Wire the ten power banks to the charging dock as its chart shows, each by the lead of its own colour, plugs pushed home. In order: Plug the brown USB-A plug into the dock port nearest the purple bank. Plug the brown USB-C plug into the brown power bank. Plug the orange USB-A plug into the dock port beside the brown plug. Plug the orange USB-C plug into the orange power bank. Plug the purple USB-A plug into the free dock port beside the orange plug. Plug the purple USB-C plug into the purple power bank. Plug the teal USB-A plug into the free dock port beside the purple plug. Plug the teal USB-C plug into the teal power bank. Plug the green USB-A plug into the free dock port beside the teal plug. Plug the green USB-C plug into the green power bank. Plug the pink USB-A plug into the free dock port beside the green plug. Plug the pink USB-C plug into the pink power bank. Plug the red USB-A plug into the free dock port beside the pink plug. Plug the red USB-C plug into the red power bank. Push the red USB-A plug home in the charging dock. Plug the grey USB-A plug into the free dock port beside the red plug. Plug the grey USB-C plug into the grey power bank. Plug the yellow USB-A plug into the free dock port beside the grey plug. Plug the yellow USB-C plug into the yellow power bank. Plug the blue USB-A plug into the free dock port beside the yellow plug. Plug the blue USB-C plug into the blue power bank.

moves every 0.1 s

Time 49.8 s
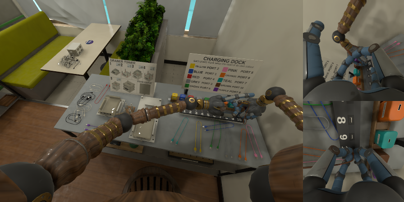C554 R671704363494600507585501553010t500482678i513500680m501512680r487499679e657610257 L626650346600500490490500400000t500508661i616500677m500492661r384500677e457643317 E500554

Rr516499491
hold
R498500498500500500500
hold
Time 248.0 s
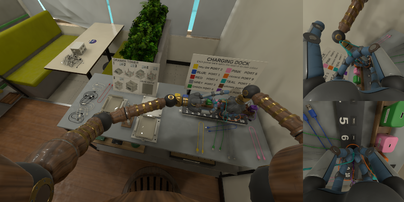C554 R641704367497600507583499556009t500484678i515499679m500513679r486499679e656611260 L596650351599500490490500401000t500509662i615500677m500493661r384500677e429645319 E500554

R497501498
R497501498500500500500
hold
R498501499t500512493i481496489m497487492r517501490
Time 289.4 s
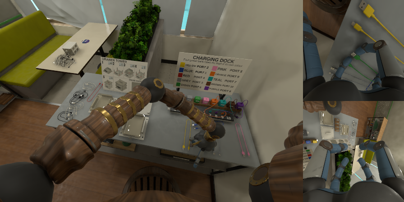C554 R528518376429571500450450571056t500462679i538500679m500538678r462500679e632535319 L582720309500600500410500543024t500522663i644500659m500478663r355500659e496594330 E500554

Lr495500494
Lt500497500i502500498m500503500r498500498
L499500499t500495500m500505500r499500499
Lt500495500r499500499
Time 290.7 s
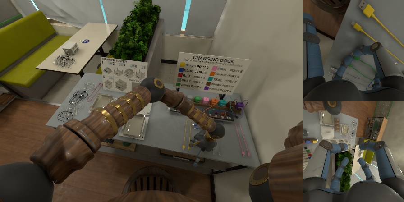C554 R528518376429571500450450571056t500462679i538500679m500538678r462500679e632535319 L582720309501600500410500543009t500513663i635500667m500485663r359500662e496594330 E500554

Lt500492494i495500503m500512491r508500506
Lt500491493i493500504m500514490
Lt500490493i492500505m500515489r508500506
Li492500505
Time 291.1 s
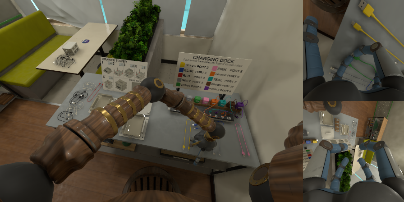C554 R528518376429571500450450571056t500462679i538500679m500538678r462500679e632535319 L582720309501600501410500543008t500513663i629500671m500485663r361500663e496594330 E500554

Li493500504r508500506
L498499498
L498498498
L499495499i498500501r508500506
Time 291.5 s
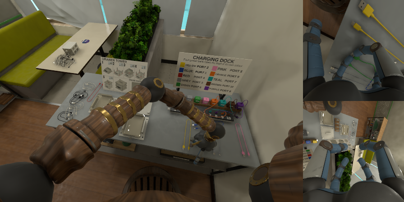C554 R528518376429571500450450571056t500462679i538500679m500538678r462500679e632535319 L582720309501600501410500543008t500513664i621500675m500485664r363500665e496594331 E500554

L499492499
L499491499t500492493i498500501m500513490r508500505
L498491499t500494496i498500501m500509494r507500504
L498493499t500495496m500508495r506500503
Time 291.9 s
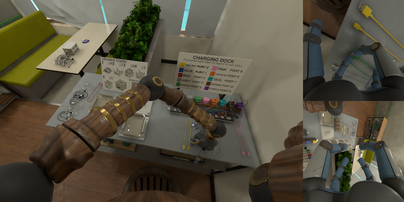C554 R528518376429571500450450571056t500462679i538500679m500538678r462500679e632535319 L582716309500600500410500543008t500513663i619500676m500485664r372500672e495592332 E500554

L499495499r506500503
L500497499r506500503
Lr506500503
Lr506500503
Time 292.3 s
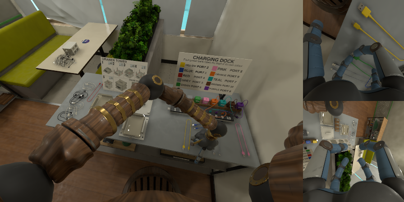C554 R528518376429571500450450571056t500462679i538500679m500538678r462500679e632535319 L582715309500600500410500543008t500513663i618500676m500485664r378500674e495591332 E500554

hold
hold
L499494499
L499487499e501491502
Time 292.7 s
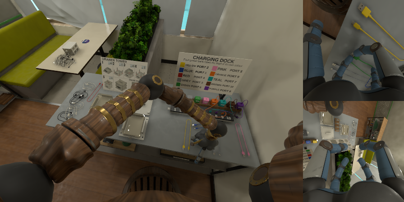C554 R528518376429571500450450571056t500462679i538500679m500538678r462500679e632535319 L582715309500600500410500543008t500513663i618500676m500485664r383500677e495591332 E500554

L499477499e501485504
L499469498e498482506
L499460499e495477508
L499452499t500494496m500509494r501500500e496473508
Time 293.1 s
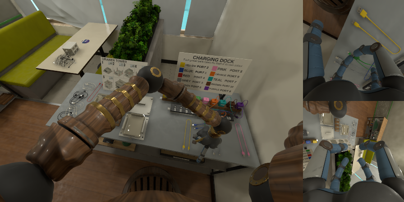C554 R528518376429571500450450571056t500462679i538500679m500538678r462500679e632535319 L582702309501600500410501543008t500513663i618500676m500485664r383500677e493582335 E500554

L499447499t500493495m500511493e495470508
L499445499t500492494m500512491e494469507
L499444499t500492493m500514490e493468506
L499443499t500491493m500515489e495470505
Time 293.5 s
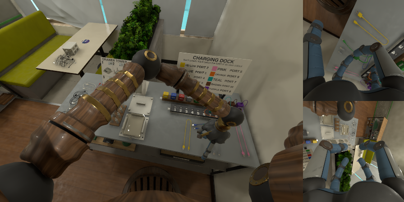C554 R528518376429571500450450571056t500462679i538500679m500538678r462500679e632536319 L582679309501600500410501543008t500513664i618500676m500485664r384500677e490567339 E500554

L499444498t500490492m500515488e494471503
L499444499500500500500e492470503
L498446500500500497500e486471505
L497448501500501494500e480472507
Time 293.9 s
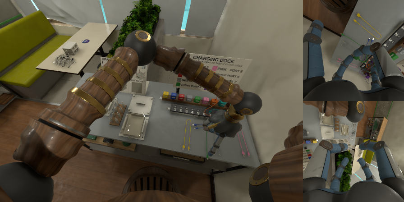C554 R528517376429571500450450571056t500462679i538500679m500538678r462500679e631535319 L582654309503600501410503543008t500513663i618500676m500485664r384500677e485553341 E500554

L495450501499500492500e476477508
L495450501499500491500e471479509
L494452501500500490500e470479508
L495452501500500490500e469480507
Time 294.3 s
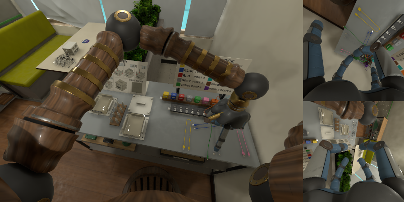C554 R528518376429571500450450571056t500462679i538500679m500538678r462500679e632535319 L581633310517599500411515543008t500513663i618500676m500485664r384500677e473541344 E500554

L496452501499500490500e471482505
L495453501499500490500e471484504
L495452501500500489500e469485504
L495452501500500489500e470487503
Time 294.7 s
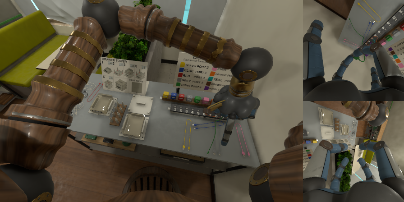C554 R528518376429571500450450571056t500462679i538500679m500538678r462500679e632535319 L580611311533595500415529543008t500513663i618500676m500485664r384500677e460532346 E500554

L495453501500500489500e471488502
L495453501500500490500e473489501
L495454501500501490500e474492501
L496457500499501490500e475495501
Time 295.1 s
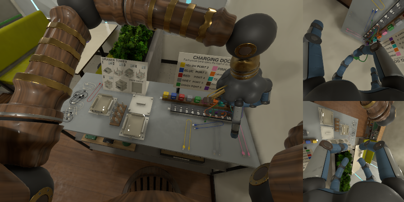C554 R528518376429571500450450571056t500462679i538500679m500538678r462500679e632535318 L579591312547588501420542543008t500513663i618500676m500485664r384500677e448526346 E500554

L496467500499500493500
L497479500500500495500
L499490499t500492493m500514490r501500500
Lt500494496i499500500m500509494
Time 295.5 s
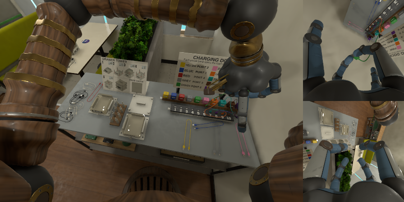C554 R528518376429571500450450571056t500462679i538500679m500538678r462500679e632535318 L578581313554584500424548543008t500513663i618500676m500485664r384500677e442524346 E500554

L499499498t500495496m500508494
hold
Li498500500
hold
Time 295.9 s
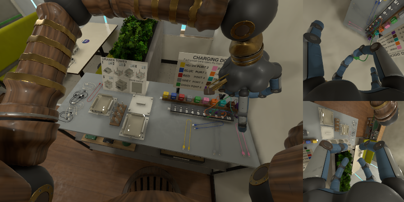C554 R528518376429571500450450571056t500462679i538500679m500538678r462500679e632535318 L578581312554584500424548543008t500513664i617500677m500485664r385500677e442525346 E500554

hold
hold
hold
hold
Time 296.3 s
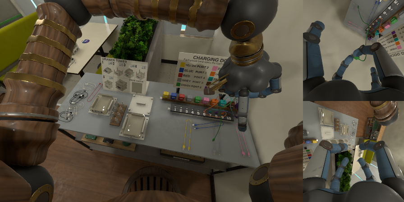C554 R528518376429571500450450571056t500462679i538500679m500538678r462500679e632535318 L578581312554584500424548543008t500513664i615500677m500485664r385500677e442525346 E500554

hold
hold
hold
hold
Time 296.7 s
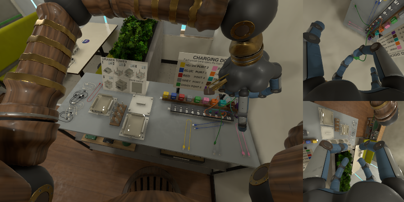C554 R528518376429571500450450571056t500462679i538500679m500538678r462500679e632535318 L578581312554584500424548543008t500513664i615500677m500485664r385500677e442525346 E500554

hold
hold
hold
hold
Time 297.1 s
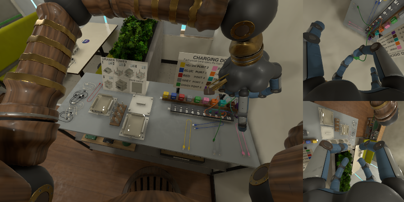C554 R528518376429571500450450571056t500462679i538500679m500538678r462500679e632535318 L578581312554584500424548543008t500513664i615500677m500485664r385500677e442525346 E500554

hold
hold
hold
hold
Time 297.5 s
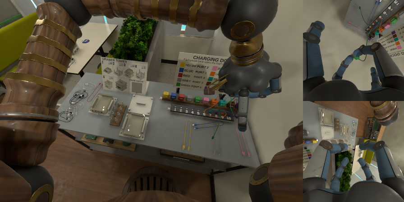C554 R528518376429571500450450571056t500462679i538500679m500538678r462500679e632535318 L578581312554584500424548543008t500513664i615500677m500485664r385500677e442525346 E500554

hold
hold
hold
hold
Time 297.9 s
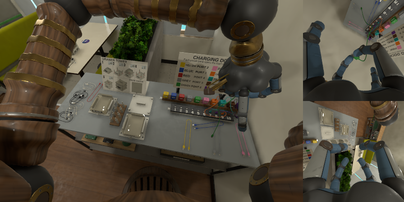C554 R528518376429571500450450571056t500462679i538500679m500538678r462500679e632535318 L578581312554584500424548543008t500513664i615500677m500485664r385500677e442525346 E500554

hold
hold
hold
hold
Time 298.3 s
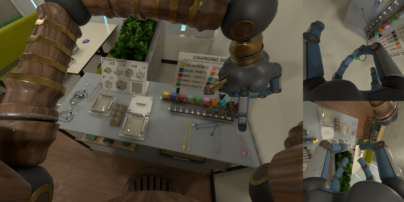C554 R528518376429571500450450571056t500462679i538500679m500538678r462500679e632535318 L578581312554584500424548543008t500513664i615500677m500485664r385500677e442525346 E500554

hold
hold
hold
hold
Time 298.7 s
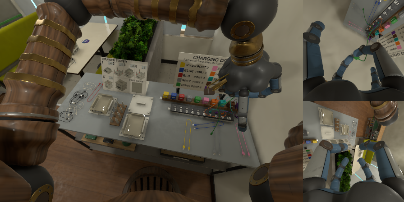C554 R528518376429571500450450571056t500462679i538500679m500538678r462500679e632535318 L578581312554584500424548543008t500513664i615500677m500485664r385500677e442525346 E500554

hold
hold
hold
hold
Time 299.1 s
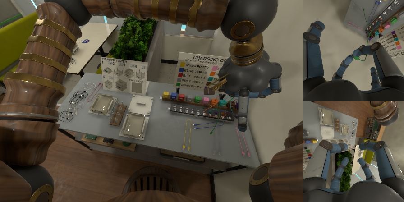C554 R528518376429571500450450571056t500462679i538500679m500538678r462500679e632535318 L578581312554584500424548543008t500513664i615500677m500485664r385500677e442525346 E500554

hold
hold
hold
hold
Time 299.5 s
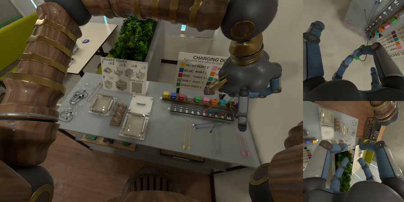C554 R528518376429571500450450571056t500462679i538500679m500538678r462500679e632535318 L578581312554584500424548543008t500513664i615500677m500485664r385500677e442525346 E500554

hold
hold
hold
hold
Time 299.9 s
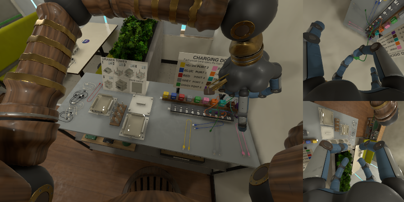C554 R528518376429571500450450571056t500462679i538500679m500538678r462500679e632535318 L578581312554584500424548543008t500513664i615500677m500485664r385500677e442525346 E500554

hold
L497505498
L494513498
L490524499e492513505
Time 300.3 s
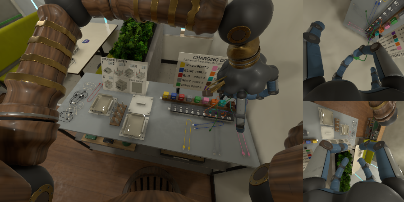C554 R528518376429571500450450571056t500462679i538500679m500538678r462500679e632535319 L577583312554584500424548543008t500513664i615500677m500485664r385500677e441526347 E500554

L487532500e489516506
L484536500e488518506
L480533503501501499500e481519506
L472521512504504498500r499500500e468516504
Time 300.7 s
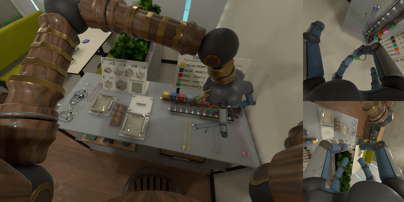C554 R528518376429571500450450571056t500462679i538500679m500538678r462500679e632535318 L571598313554584500425549544008t500513664i615500677m500485664r385500677e435532349 E500554

L463509522507507498500m500508495e454513501
L455496530509510497500t500494495m500509493e443508495
L451487535510512497500t500493495m500511493e435506490
L451481536511513497500t500492494m500512491
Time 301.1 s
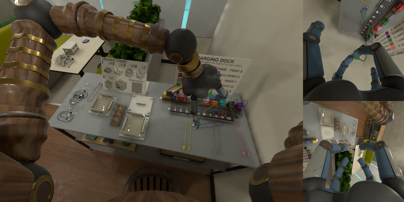C554 R528518376429571500450450571056t500462679i538500679m500538678r462500679e632535318 L553598326558581503434545560008t500513664i615500677m500485664r384500677e411535347 E500554

L452479536512513497500t500491493m500513490
L454477536512513497500m500515489e443516482
L455474536511513497500t500490492m500515488e448516480
L455471536512514497500e454520480
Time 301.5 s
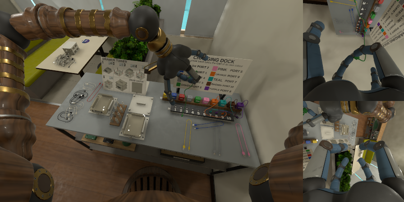C554 R528518376429571500450450571056t500462679i538500679m500538678r462500679e633535318 L534588343563577505450535579008t500513664i615500677m500485664r384500677e385541339 E500554

L455469536512515497500e460523481
L456467535512515497500e469524484
L458465535512515497500e476522487
L459464534512515497500e483519490
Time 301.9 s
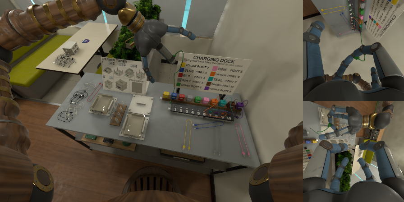C554 R528518376429571500450450571056t500462679i538500679m500538678r462500679e633535318 L515574359568573504472521594008t500513664i615500677m500485664r384500677e370550331 E500554

L461462534511515497500e490515494
L463462532511514497500
R498501498 L466464529511513497500
R492506498 L475472521508511498500
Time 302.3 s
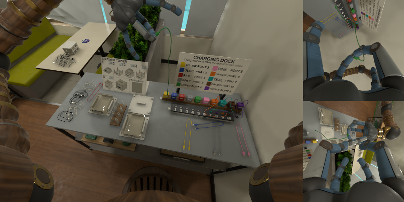C554 R528518376429571500450450571056t500462679i538500679m500538678r462500679e633535318 L498557373572569502493504600008t500513664i615500677m500485664r384500677e366556328 E500554

R486513498 L485481513505507499500e505499504
R477522499 L494490505502503500500
R470528499
R467531498e491514512 L500499499t500492493m500513490r501500500
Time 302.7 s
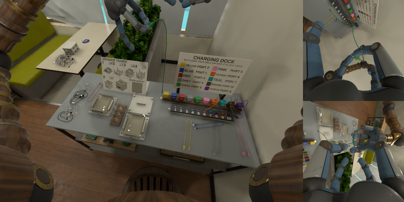C554 R519527376429571500450450571056t500462679i538500679m500538678r462500679e631540322 L494553377573569500500500600008t500513664i615500677m500485664r384500677e366556328 E500554

R469530498e491512511 Lt500494496i499500501m500509494
R476522498e493511509 Lt500495496m500508495
R485514498e494507507
R493506498 Li501500500
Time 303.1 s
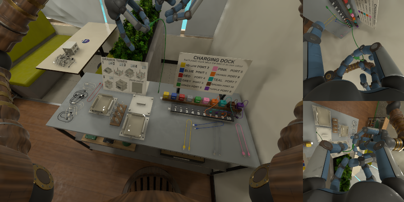C554 R508538376430571500450450571056t500462679i538500679m500538678r462500679e629544324 L494553377573569500500500600008t500513664i615500678m500485664r385500677e367556328 E500554

R499501498 Li501500500
hold
hold
hold
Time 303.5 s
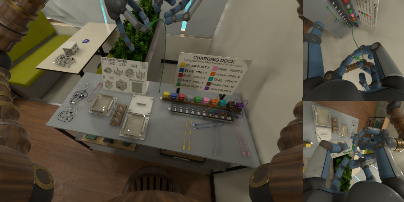C554 R508538376429571500450450571056t500462679i538500679m500538678r462500679e629545325 L494553377573569500500500600008t500513664i616500677m500485664r385500677e366556328 E500554

hold
hold
hold
R501499498 L501499498
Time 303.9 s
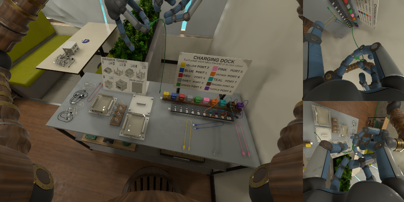C554 R508538376429571500450450571056t500462679i538500679m500538678r462500679e629545325 L494553377573569500500500600008t500513664i616500677m500485664r385500677e367556328 E500554

R503499498
hold
hold
hold
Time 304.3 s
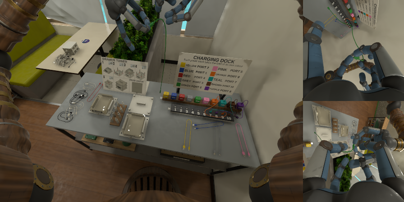C554 R509538376429571500450450571056t500462679i538500679m500538678r462500679e629545324 L495553377572569500500500600008t500513664i616500677m500485664r385500677e367556328 E500554

hold
hold
hold
hold
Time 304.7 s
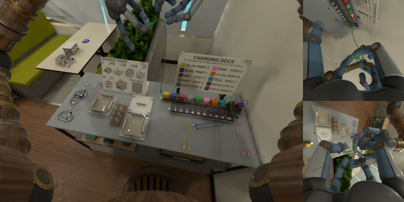C554 R509538376429571500450450571056t500462679i538500679m500538678r462500679e630545324 L495553377573569500500500600008t500513664i616500677m500485664r385500677e367556328 E500554

hold
R497502498500499500500t500504500i496500500m500497501r504500500
R493506498500499501500t500505500i495500500m500496501r505500500
R488511499501500503500t500505500i495500500m500496500r505500500
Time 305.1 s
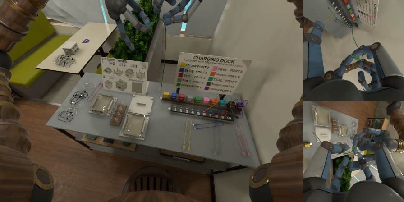C554 R507540376428570500450449570050t500466679i534500679m500535679r466500679e629546325 L495553377573569500500500600008t500513664i616500677m500485664r385500677e367556328 E500554

R486514499501500504500t500505500i494500500m500494500r505500500
R486514500501499504500t500505500i494500500m500494500r505500500
R486513499501499504500t500505500i494500500r505500500
R489511499500500504500t500505500i494500500m500494500r505500500e497513504
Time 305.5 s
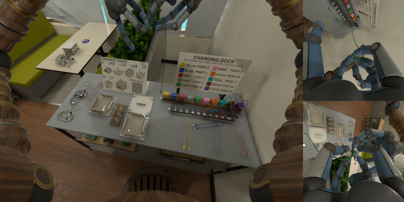C554 R500546376424566500453446569038t500472679i528500679m500530679r471500679e628553327 L495553377572569500500500600008t500513664i616500677m500485664r385500677e367556328 E500554

R492508499t500505500i494500500m500494500r505500500
R496504498501500501500t500505500i494500500m500494500r505500500
Rt500505500i494500500m500494500r505500500
Rt500505500i494500499m500494499r506500500
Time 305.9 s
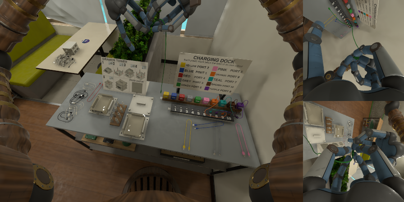C554 R499548377423564500454445569027t500478679i523500680m500524680r476500679e628556327 L495553377573569500500500600008t500513664i616500677m500485664r385500677e367556328 E500554

Rt500505500i493500499m500493499r506500500
Rt500505500i493500499m500493499r506500500
Rt500503500i494500500m500494500r506500500
Rt500500499i494500499m500494499r506500499 Lt500494495m499509493r499500500
